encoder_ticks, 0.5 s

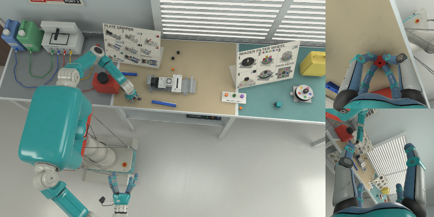R joints 40 42 9 97 128 -89 28, 419 -233 532, -10 99 -7, 92 12 36, 126, tips 0 -73 123, 72 0 123, 0 72 123, -72 0 123. L joints 7 57 -38 113 -133 80 -33, 297 362 17, 0 1 -100, 25 -97 -1, 20, tips 0 17 122, 17 0 123, 0 -16 123, -16 0 123. Torso joints 618. Base. Camera 694 -318 1814, -9 32 -94, 99 10 -6
2507,2526,2150,3150,3509,1036,2368,126,0,-73,123,72,0,123,0,72,123,-72,0,123,2126,2694,1610,3331,533,2954,1675,20,0,17,122,17,0,123,0,-16,123,-16,0,123,618,0,0,2048

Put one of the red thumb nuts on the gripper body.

2506,2526,2150,3151,3509,1036,2368,126,0,-73,123,72,0,123,0,72,123,-72,0,123,2108,2717,1644,3366,550,2967,1677,5,0,3,114,-7,0,109,0,6,109,7,0,109,618,0,0,2048
